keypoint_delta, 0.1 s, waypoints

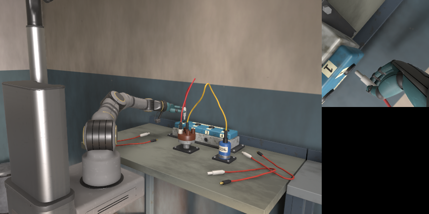R 135 314 1471, 97 15 -16, 16 3 99, 7, tips 14 30 104, 19 49 105, 4 49 105. Base. Camera 463, 0 19 98, 100 -1 0

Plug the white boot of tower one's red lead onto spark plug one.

R503500499501504507499503494t501515494i499490496m500494498 B500500500
